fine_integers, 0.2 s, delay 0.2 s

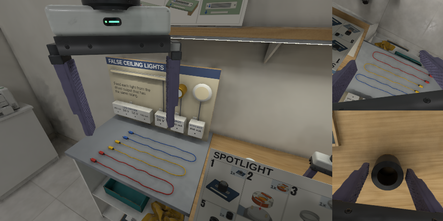R 364 -619 44, 0 0 -100, 73 69 0, 74. L 372 13 444, 0 0 -100, 0 100 0, 128. Base. Camera 159 -15 595, 84 -14 -52, -16 -99 0
36440,-61947,4393,-12426,-28831,43,7423,37192,1310,44427,4,-31413,-11,12800,0,0,0

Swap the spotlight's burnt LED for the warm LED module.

36420,-61932,1966,-12440,-28869,41,7423,37185,1323,44430,6,-31410,-9,12800,-9,4,0
